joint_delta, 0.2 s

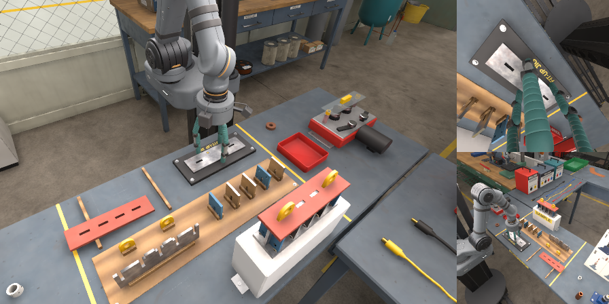R joints -56 -35 14 137 -9 34 82, 142 379 21, 0 0 -100, 0 -100 0, 81. Torso joints 720. Base. Camera 486 847 595, -46 -53 -71, -79 61 6

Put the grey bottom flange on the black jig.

R500500500500500500500509
